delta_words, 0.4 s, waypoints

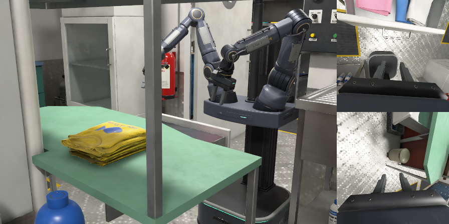R -127 360 1889, -33 80 -50, -43 -60 -68, 37. L 223 352 1542, -19 97 17, -71 -26 65, 39. Base. Camera 1267, 0 26 97, 100 0 0

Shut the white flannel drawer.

R right 39 down 15 near 47 tipnear 5 ccw 1 tipleft 3 L right 8 up 9 near 13 tipnear 1 tipright 2 open 7 B500500500
